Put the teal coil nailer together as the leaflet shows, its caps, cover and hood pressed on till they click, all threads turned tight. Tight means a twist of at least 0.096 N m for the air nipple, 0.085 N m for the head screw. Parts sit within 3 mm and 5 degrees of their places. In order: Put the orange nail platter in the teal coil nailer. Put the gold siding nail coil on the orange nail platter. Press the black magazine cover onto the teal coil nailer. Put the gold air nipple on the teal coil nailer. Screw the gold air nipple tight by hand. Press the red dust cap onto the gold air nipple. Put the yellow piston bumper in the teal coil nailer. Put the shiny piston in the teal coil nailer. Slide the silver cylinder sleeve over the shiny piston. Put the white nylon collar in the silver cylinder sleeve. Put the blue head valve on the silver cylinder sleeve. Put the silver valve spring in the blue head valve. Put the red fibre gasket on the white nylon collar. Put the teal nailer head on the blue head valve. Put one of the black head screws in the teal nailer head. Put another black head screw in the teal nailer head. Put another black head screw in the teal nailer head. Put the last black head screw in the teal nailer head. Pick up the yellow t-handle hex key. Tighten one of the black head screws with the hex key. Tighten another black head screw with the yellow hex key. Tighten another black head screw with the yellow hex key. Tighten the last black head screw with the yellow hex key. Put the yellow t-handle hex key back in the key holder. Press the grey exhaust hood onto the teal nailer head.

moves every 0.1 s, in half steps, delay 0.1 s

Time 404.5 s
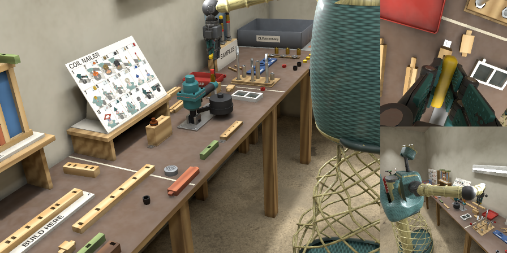C525 R514665805498600498588500452017e633589792

R500506500
R499514502
R500520500
R501522498
R501514498
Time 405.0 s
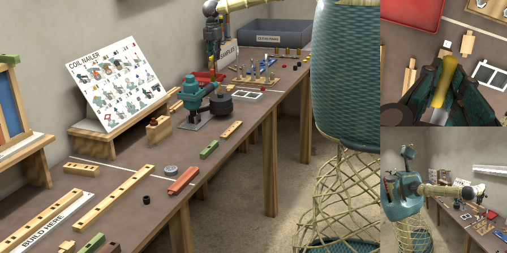C525 R514668805498600498588500452017e633590792

hold
R499498497
R499498497
hold
hold
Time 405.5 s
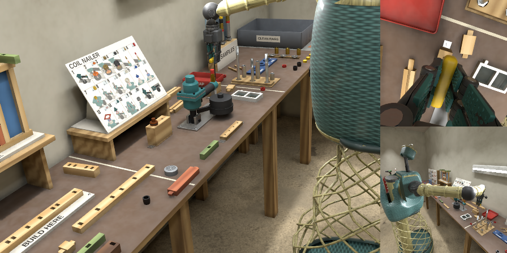C525 R514670805498600498588500452017e633590792

R501520498
R501540498
R498546499
R498536499
R501520498
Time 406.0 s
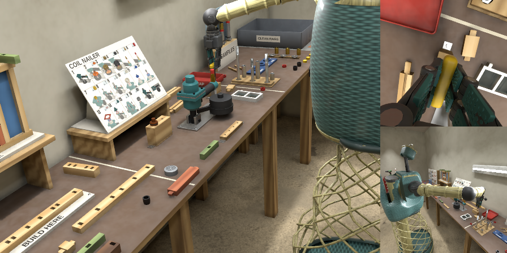C525 R514678805499600497588500452017e631592792

hold
hold
hold
R498498499500500500519
hold
hold
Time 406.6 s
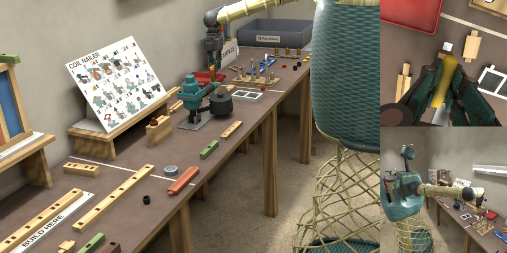C525 R514680805498600498588500452017e631592792

hold
hold
hold
R502472497
R509448489
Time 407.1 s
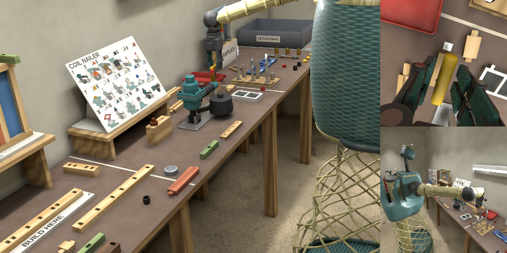C525 R514679805498600498588500452036e631592792

R534454463
R562478436e573514503
R575496423500496500500
R576506418
R570508412499494497500
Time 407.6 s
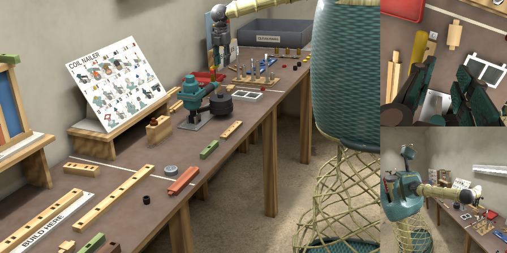C525 R525671794498600498588501453036e645593792

R565508406499492497500
R554508401498492499500
R543508396498492499500
R526508392498492499500
R512508388498492499500
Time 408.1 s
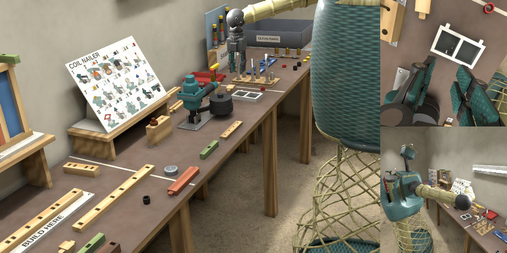C525 R541674769498600499591501458036e659597791

R495508389499490497500
R479508390499490497500e431484507
R466510393498492499500
R459510396498492499500
R451506400498492499500
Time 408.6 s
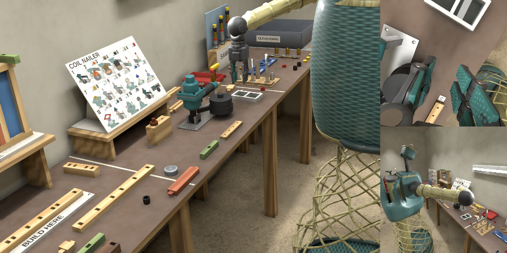C525 R538676740499600499594501465036e645594792

R446508401498492499500e381478491
R444508403500492500500e380484485
R444510403499492502500
R443508402499492502500
R443508405500492500500
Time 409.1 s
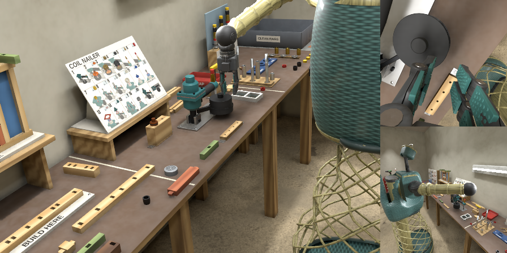C525 R524679714500600499596500472036e613587789

R443508405500490500500e386492462
R444508403499490502500e388496455
R444508403499492502500e390498449
R445508406500492500500e396500447
R443506405500492500500e399500442
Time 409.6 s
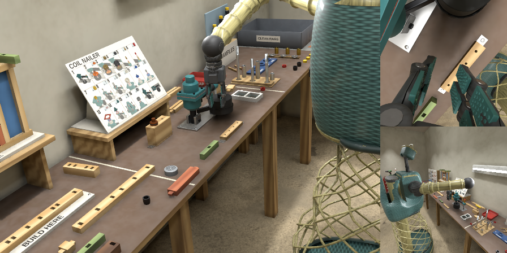C525 R509681689500600499598500480036e581585777

R445508406499492502500e402502435
R446510404499492502500e409504435
R445506406499492502540e412508430
R445506406500492500540e416512427
R445508406500492500540
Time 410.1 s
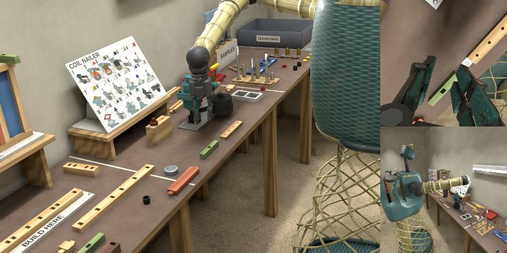C525 R494683663500600499599500488036e554585759

R445508406499492502530
R445508406501492503500
R445508406501492503500
R445508406500492500500e438522416
R445508406500492500500
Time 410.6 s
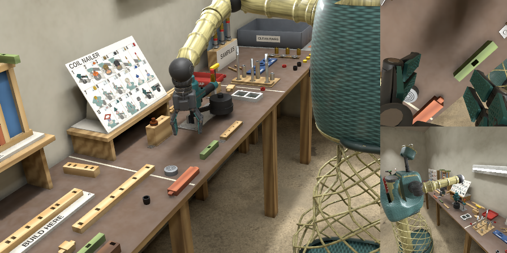C525 R479685638500600500600500495079e534588737

R447512407499494502500
R448524412
R454540424499498502500
R472548452
R487548479
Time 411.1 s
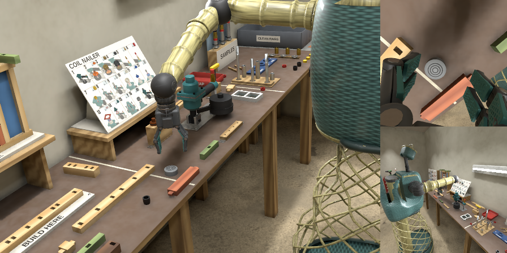C525 R466690616501600500600499500079e520595713

R495530497
hold
hold
hold
hold
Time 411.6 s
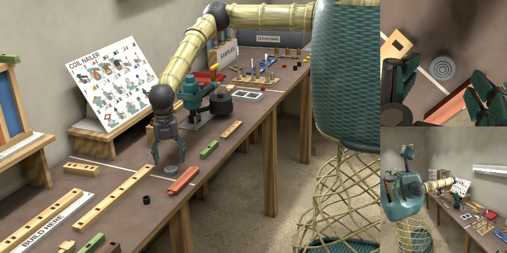C525 R463698611500600500600500500079e518599710

hold
R502500501
hold
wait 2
R497524498502498501483
R492546497e495534489
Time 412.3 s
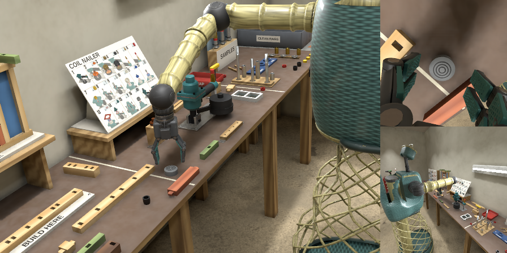C525 R464698611500600500600500500079e518599710

R495554497
R498544499
R503526499
R500510500
R500504500
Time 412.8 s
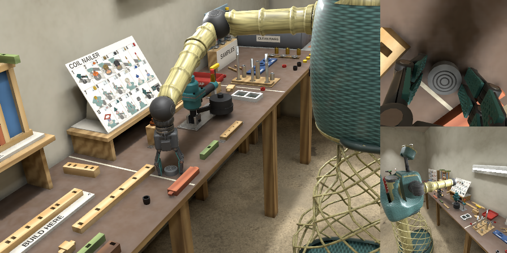C525 R463709611500600500600500501062e517606708

hold
hold
hold
hold
R500500500500500500460
R500500500500500500460
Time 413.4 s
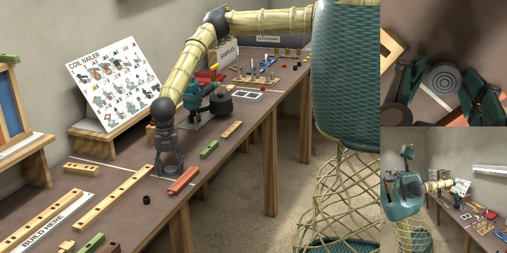C525 R463709611500600500600500501062e517607708

R500498500500500500460
R500500500500500500460
R500496500500500500490
R500472500500500500490
R502442501500498500490
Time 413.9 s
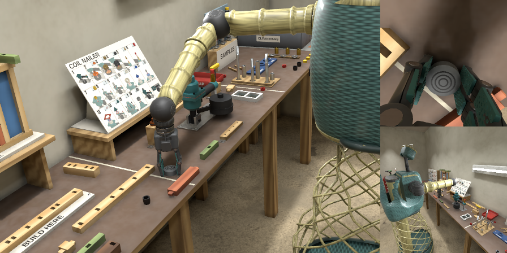C525 R463708611500600500600500501046e517606708

R502414508500492500500
R503398517500486500500
R506392528500480500500
R509398537501472498500
R512404551501468498500e531454554
